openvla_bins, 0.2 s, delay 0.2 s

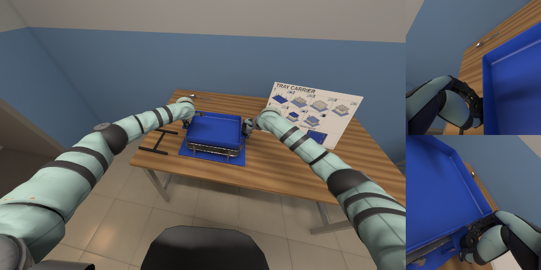R 225 -11 709, 2 67 74, -21 -72 66, 27, tips 13 20 105, 17 60 106, 4 60 105. L -92 -62 753, 2 67 74, 35 69 -63, 25, tips 12 -22 104, 18 -60 105, 3 -59 105. Base. Head 4 44. Camera 648, -1 -67 -75

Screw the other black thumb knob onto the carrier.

127 128 127 130 184 190 24 130 138 123 128 121 125 128 125 126 127 128 128 128 185 191 22 127 131 131 128 126 129 128 128 128 128 128 128 128 128
